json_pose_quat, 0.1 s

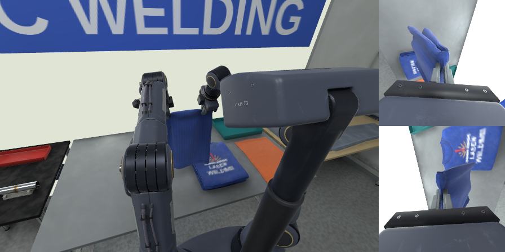R 523 -88 1234, 50 0 -86, -86 0 -50, 6. L 522 90 1235, 49 -22 -84, 87 0 50, 8. Base. Camera -147 204 1614, 80 -27 -54, -30 -95 3
{"right": {"position": [0.523, -0.088, 1.234], "rotation": [0.184, -0.683, 0.683, -0.184], "gripper": 0.006}, "left": {"position": [0.522, 0.090, 1.235], "rotation": [0.258, 0.700, 0.658, 0.106], "gripper": 0.008}, "base": [0.000, 0.000, 0.000]}

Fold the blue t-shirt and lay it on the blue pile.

{"right": {"position": [0.523, -0.090, 1.234], "rotation": [0.184, -0.682, 0.684, -0.184], "gripper": 0.004}, "left": {"position": [0.522, 0.088, 1.236], "rotation": [0.258, 0.701, 0.656, 0.107], "gripper": 0.004}, "base": [-0.005, -0.059, -0.002]}
